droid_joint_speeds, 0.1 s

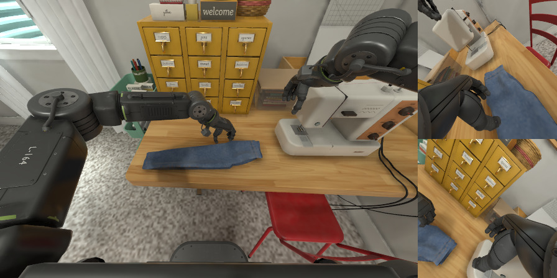R joints 132 63 -112 119 -97 74 -124, 490 -245 1022, -1 0 -100, 100 0 -1, 53, tips 13 6 105, 18 72 106, 3 72 105, -11 72 103, -24 74 92. L joints 94 22 -102 94 95 -42 -3, 503 -58 842, 0 0 -100, -29 96 0, 44, tips 13 -11 104, 17 -68 105, 4 -68 105, -11 -68 102, -23 -70 91. Torso joints 600. Base. Camera 132 -1 1268, 66 0 -75, 0 -100 0

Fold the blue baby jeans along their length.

[0.00, 0.00, 0.00, 0.00, 0.00, 0.00, 0.00, 0.34, 0.000, 0.000, 0.000, 0.000, 0.000, 0.000, 0.000, 0.000, 0.000, 0.000, 0.000, 0.000, 0.000, 0.000, 0.000, -0.15, -0.28, 0.15, -0.39, 0.25, -0.17, -0.53, 0.45, 0.000, 0.000, 0.000, 0.000, 0.000, 0.000, 0.000, 0.000, 0.000, 0.000, 0.000, 0.000, 0.000, 0.000, 0.000, 0.000, 0.000, 0.000, 0.00]
